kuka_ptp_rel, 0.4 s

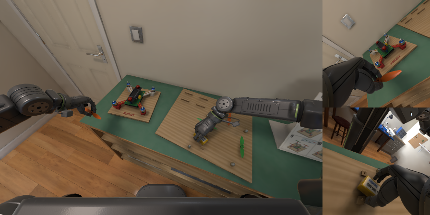R joints 95 58 -124 107 126 -57 -96, 375 -209 36, 0 0 -100, -55 83 0, 46, tips 13 10 105, 20 68 106, 5 69 105, -8 34 55, -18 33 49. L joints 119 92 -120 130 73 -55 27, 429 322 172, 1 -1 -100, -96 28 -1, 9, tips 13 -28 104, 20 -48 106, 4 -50 105, -9 -35 47, -18 -35 43. Torso joints 758. Base. Head 0 50. Camera 130 1 564, 64 0 -77, 0 -100 0

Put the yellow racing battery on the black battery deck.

R: PTP_REL {A1 0.26, A2 -0.16, A3 -0.57, A4 0.05, A5 0.20, A6 0.38, A7 -0.18}
R: GRIP(42.4)
R: SET_thumb({thumb_x -0.1, thumb_y 3.3, thumb_z 0.0})
R: SET_index({index_x 0.0, index_y -2.9, index_z 0.0})
R: SET_middle({middle_x 0.0, middle_y -2.8, middle_z -0.1})
L: GRIP(0.0)
